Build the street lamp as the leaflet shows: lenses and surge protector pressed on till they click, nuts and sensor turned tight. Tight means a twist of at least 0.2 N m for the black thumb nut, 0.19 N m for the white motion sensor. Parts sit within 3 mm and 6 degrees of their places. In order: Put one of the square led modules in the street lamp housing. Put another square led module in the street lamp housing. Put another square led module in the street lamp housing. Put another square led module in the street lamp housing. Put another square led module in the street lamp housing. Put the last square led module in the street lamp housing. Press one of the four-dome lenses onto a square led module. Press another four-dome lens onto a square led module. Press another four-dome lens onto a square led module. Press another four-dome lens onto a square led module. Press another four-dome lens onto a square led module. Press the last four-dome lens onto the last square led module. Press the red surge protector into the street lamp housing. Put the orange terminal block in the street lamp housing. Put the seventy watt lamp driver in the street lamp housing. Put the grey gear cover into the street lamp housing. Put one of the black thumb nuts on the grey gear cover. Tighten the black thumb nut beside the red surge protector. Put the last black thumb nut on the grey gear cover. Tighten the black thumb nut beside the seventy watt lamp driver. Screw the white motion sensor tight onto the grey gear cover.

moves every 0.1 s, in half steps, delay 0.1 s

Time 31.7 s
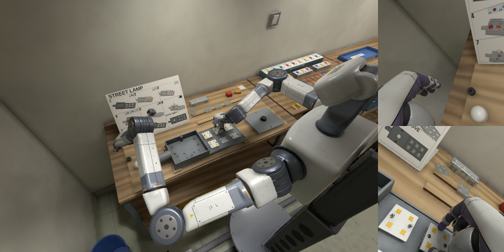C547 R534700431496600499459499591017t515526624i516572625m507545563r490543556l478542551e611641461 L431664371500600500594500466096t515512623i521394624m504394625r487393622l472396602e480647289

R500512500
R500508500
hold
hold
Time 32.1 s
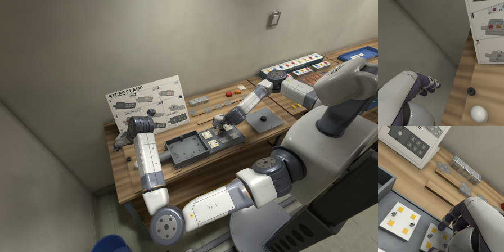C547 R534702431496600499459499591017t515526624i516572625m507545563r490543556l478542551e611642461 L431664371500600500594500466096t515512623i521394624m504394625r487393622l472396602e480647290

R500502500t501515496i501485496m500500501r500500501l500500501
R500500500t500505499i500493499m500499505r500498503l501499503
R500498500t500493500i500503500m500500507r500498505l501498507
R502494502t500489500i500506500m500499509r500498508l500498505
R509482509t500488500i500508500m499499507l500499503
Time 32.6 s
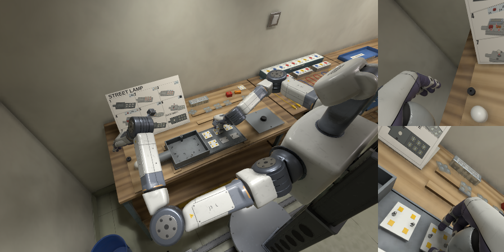C547 R534702431496600499459499591019t515524624i515572625m507545569r490541560l479540555e611642461 L431664371500600500594500466096t515512623i521394624m504394625r487393622l472396602e480647289

R522470521502500500500t500493500i500505500r500500504l500500502
R545464543506500503500m500500502r500500502
R569466568510500503500l500500502e590476539
R587474586512498503500e614478539
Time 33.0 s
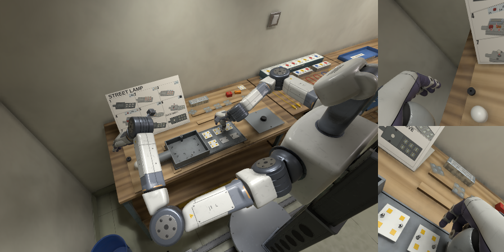C547 R540696437495600502459496591031t515515624i515579625m506544574r490540565l478540558e621637466 L431664371500600500594500466096t515512623i521394624m504394625r487393622l472396602e480647289

R594480593514498504500e627484533
R596490596516498504500t500501500e632484523
R593496597516500504500e639492514
R590506595514500504500e636498504
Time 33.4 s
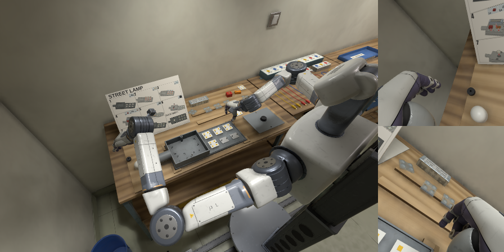C547 R558693456492599511458486590031t515515624i515579625m506544574r490540566l478539559e646634471 L431664371500600500594500466096t515512623i521394624m504394625r487393622l472396602e480647289

R584516590514498504500e626506492
R562526570510498503500e594506491
R539530547
R515522524502500500500
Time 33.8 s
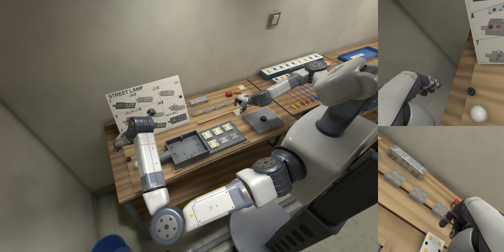C547 R573696472489598518457479588031t515515624i515579625m506544574r490540566l478539559e666636470 L431664371500600500594500466096t515512623i521394624m504394625r487393622l472396602e480648290

hold
hold
hold
R496518504500502498500
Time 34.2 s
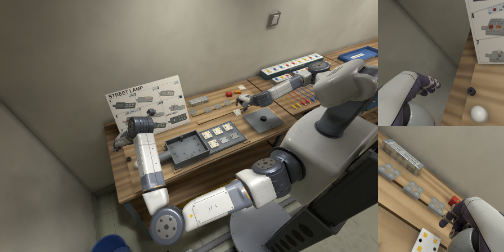C547 R574698474489598519457478588031t515515624i515579625m506544574r490540566l478539559e667636469 L431664371500600500594500466096t515512623i521394624m504394625r487393622l472396602e480648290

R493536507
R491544507500502498500
R493538507500502498500
R498524504
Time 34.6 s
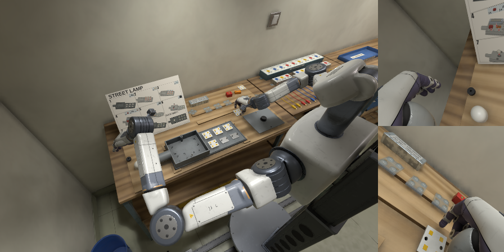C547 R573705475491598519458479588031t515515624i515579625m506544574r490540566l478539559e663640470 L431664371500600500594500466096t515512623i521394624m504394625r487393622l472396602e480648290

R500510502
hold
hold
Rt500505500i500495500
hold
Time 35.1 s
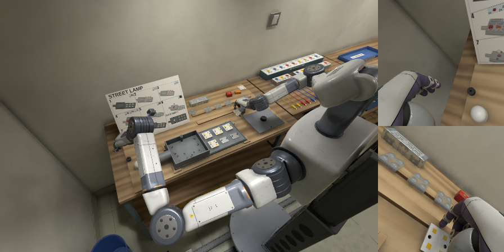C547 R573707475492598519458479588029t515516624i515578625m506544574r490540566l478539559e663640470 L431664371500600500594500466096t515512623i521394624m504394625r487393622l472396602e480648290

Ri500495500
Rt500504500i500495500
Rt500499500i500499500
Rt500507499i501492499m500500498r500500499
Rt500509498i501490498m500500497r500500497l501500498
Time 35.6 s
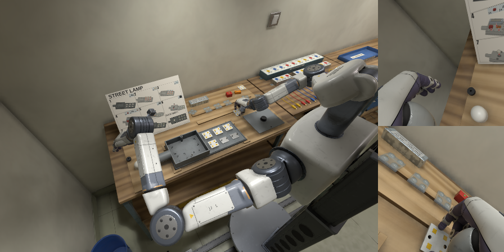C547 R573706475491598520458479588022t515520624i515572625m507544574r490540566l478539559e663640470 L431664371500600500594500466096t515512623i521394624m504394625r487393622l472396602e480648290

Rt501510498i501490498m500500497
Rt501509499i501491498m500500497r500500497l501500497
Rt501510499i501490498m500500497r500500497
Rt501511498i501488497m500500497l500500498
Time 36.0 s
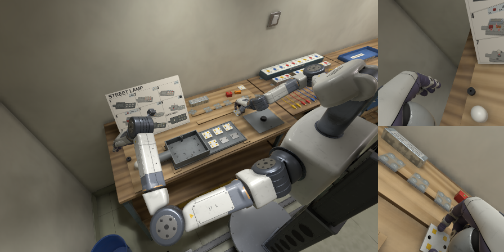C547 R573706475491598520458479588018t515524624i516570625m507544570r490540562l479539556e663640470 L431664371500600500594500466096t515512623i521394624m504394625r487393622l472396602e480648290

R500500498t501512497i501487497m500500497r500500497l500500498
R499484492t501513497i502486497m500500497l500501498
R495464477498500500500t501514496i502485496m500500497r500501498l500501498
R480450449496500500500t501515496i502484496m500500497r499501498l500501498
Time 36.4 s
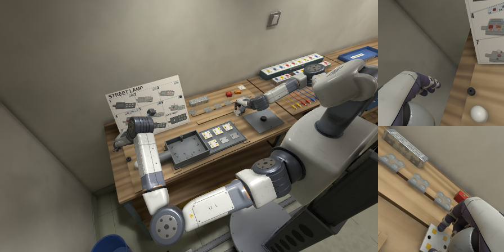C547 R573703473492598519459479589017t515524624i516570625m507544566r491540559l479540554e663639470 L431664371500600500594500466096t515512623i521394624m504394625r487393622l472396602e480648290

R463452419492500497500
R449462402490500497500t501516496m500501498r500501498l500501498
R442474393488500497500
R440484388488500497500
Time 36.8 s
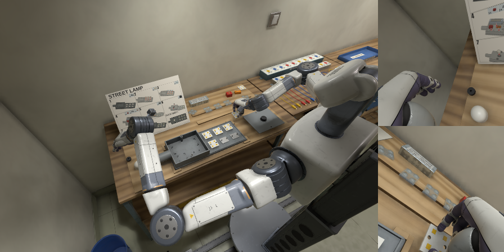C547 R564696455493599513458485590018t515524624i516570625m507545564r490541557l478541552e647637471 L431664371500600500594500466096t515512623i521394624m504394625r487393622l472396602e480648290

R440490388488500497500m500500499r499501499
R438496388488500497500
R436500388486500496500e373490465
R440506392489500495500e378476458
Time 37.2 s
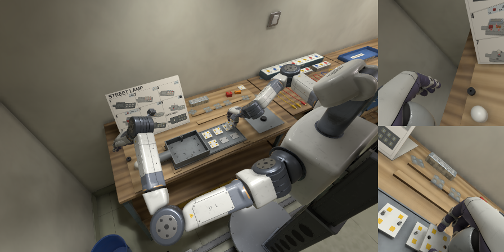C547 R552695433495600505458494591018t515524624i516570625m507545563r490542556l478542551e623638467 L431664371500600500594500466096t515512623i521394624m504394625r487393622l472396602e480648290

R443506401490500497500
R455510420492500497500
R468512446
R485508474
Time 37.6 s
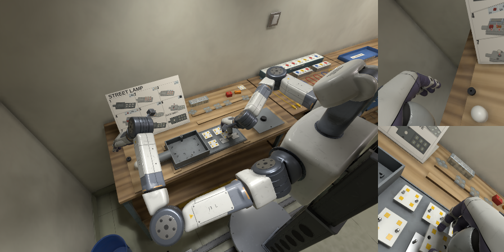C547 R543696417498600500458499591018t515524624i516570625m507545563r490542556l478542551e605637459 L431664371500600500594500466096t515512623i521394624m504394625r487393622l472396602e480648290

R495504489
hold
hold
hold
R498506502498500500500
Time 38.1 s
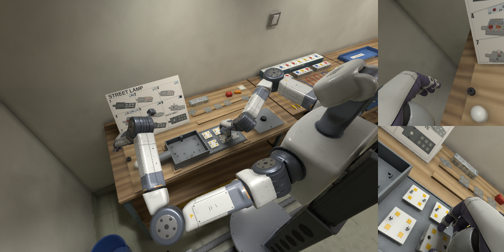C547 R542697415497600500458499591018t515524624i516570625m507545563r490542556l478542551e604637458 L431664371500600500594500466096t515512623i521394624m504394625r487393622l472396602e480648290

R498510502498500502500
R498514502
R500516500
R500516500
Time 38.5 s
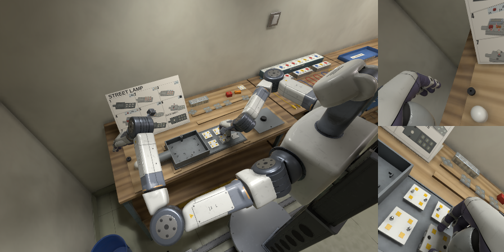C547 R542699415497600499458500591018t515524624i516569625m507545563r490542556l478542551e604639458 L431664371500600500594500466096t515512623i521394624m504394625r487393622l472396602e480648290

R500516500t501515496i501488496r500501500
R500514500t501507498i501493498
R500510500t499492504i498507504m500499512r500498510l501497508
Rt499492504
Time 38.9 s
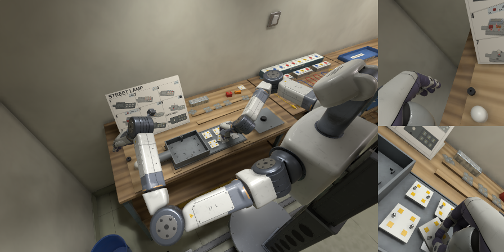C547 R542702415497600499458500591000t516541620i517553621m507545563r490543556l478541551e604640458 L431664371500600500594500466096t515512623i521394624m504394625r487393622l472396602e480648290

Rt499495504i499506504r500498508
Rt499500502i499501502
Rt499503501i500498501
Rt499505500i500496500
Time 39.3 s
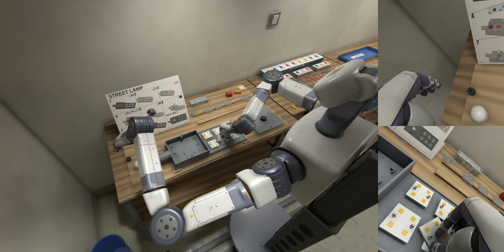C547 R542701415496600499458499591000t516536624i516558625m507544574r490540566l479538559e604640458 L431664371500600500594500466096t515512623i521394624m504394625r487393622l472396602e480648290

Rt500506500i501495500
Rt500506500i501495500
R500502502500498500500t500490500i499507500
R500494502500490498500t500474498i499525498
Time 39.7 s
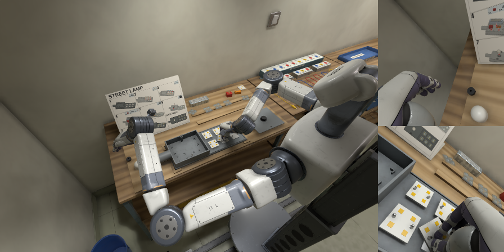C547 R542701415496600499458499591000t515541625i516554626m507544574r490540566l479538559e604640458 L431664371500600500594500466096t515512623i521394624m504394625r487393622l472396602e480648290

R498486502500478498500t500464497i499534496
R498482502502460498500t500476498i500524498
R498484502502446498500t500492500i500507500
R498488500502440498500t499503501i499497502
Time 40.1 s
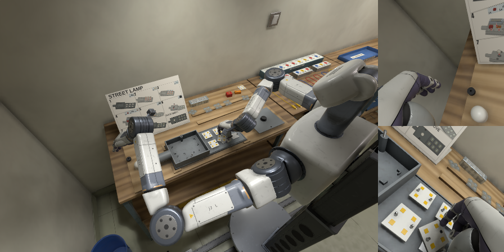C547 R541699416498600499442499581040t515509623i516585623m507544575r490540566l479538559e609636461 L431664371500600500594500466096t515512623i521394624m504394625r487393622l472396602e480648290

R498488500500440498500
R498488500500438498500
R498488502502438498500i500499500
R500490502502438500500
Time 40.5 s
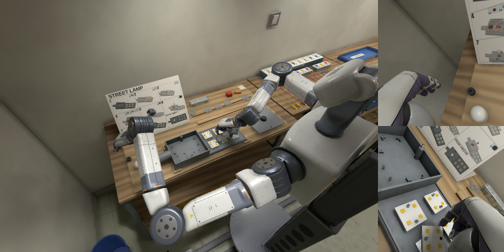C547 R541697416500600500414500550035t515513624i514581625m507544575r490540566l479538559e618631465 L431664371500600500594500466096t515512623i521394624m504394625r487393622l472396602e480648290

R498490502502442500500
R498490502502454500500
R496492502502468500500
R498496500500482500500
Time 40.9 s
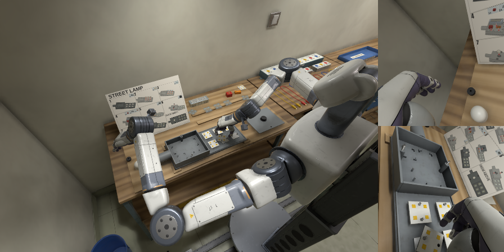C547 R540695416500600501401500517034t515513624i515580625m507544575r490540566l479538559e625628467 L431664371500600500594500466096t515512623i521394624m504394625r487393622l472396602e480648290

hold
hold
R496516500498500500500t500502500i500498500
R494532499496500498500t501503500i501496500m500500499
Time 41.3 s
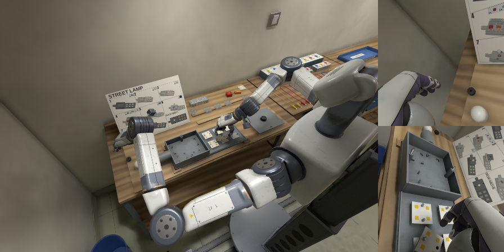C547 R540695416500600501401500512034t515513624i515580625m507544575r490540566l479538559e626628467 L431664371500600500594500466096t515512623i521394624m504394625r487393622l472396602e480648290

R494542499t501509499i501491499m500500497r500501498l500501499
R498536500t501504500i501496500m499500500r500501500l500501500
R500522500t500499500i500502500r500500501
Rm500500502
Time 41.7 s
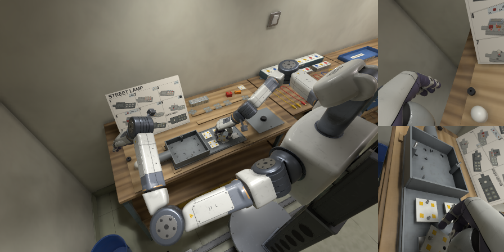C547 R539702416501600500401501511024t516519624i516574625m506544573r490541565l479539559e624633467 L431664371500600500594500466096t515512623i521394624m504394625r487393622l472396602e480648290

hold
hold
Rt500505500i500496500
hold
hold
